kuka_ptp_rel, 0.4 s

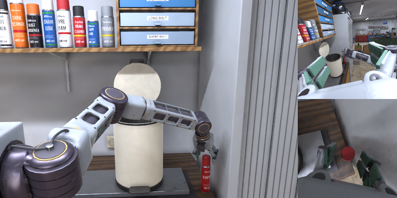R joints 103 9 112 71 93 53 127, 603 -763 192, 39 -25 -88, -55 -84 -1, 70. L joints 68 33 0 128 -73 78 27, 330 101 731, 18 -98 -8, -95 -19 23, 112. Torso joints 506. Camera -425 -439 709, 98 -5 -22, -5 -100 -1

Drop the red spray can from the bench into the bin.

R: PTP_REL {A1 -4.26, A2 2.55, A3 2.55, A4 -4.45, A5 1.93, A6 -2.54, A7 0.21}
R: GRIP(55.4)
L: PTP_REL {A1 -0.01, A2 0.02, A3 0.05, A4 0.02, A5 0.03, A6 0.01, A7 0.01}
